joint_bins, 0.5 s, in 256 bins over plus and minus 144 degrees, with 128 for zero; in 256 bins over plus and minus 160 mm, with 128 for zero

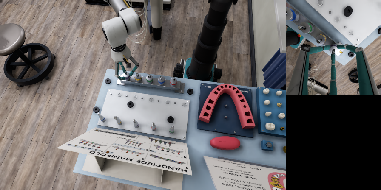R joints 9 61 -19 121 60 -97 115, 424 -401 58, 0 1 -100, 20 -98 0, 26, tips 0 -18 198, 17 10 199, -18 9 199. Torso joints 490. Base. Camera 905 -147 868, -42 -17 -89, -22 97 -8

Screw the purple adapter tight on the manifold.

126 121 134 128 124 122 165 18 128 120 130 139 133 131 117 134 132 128 128 128 128
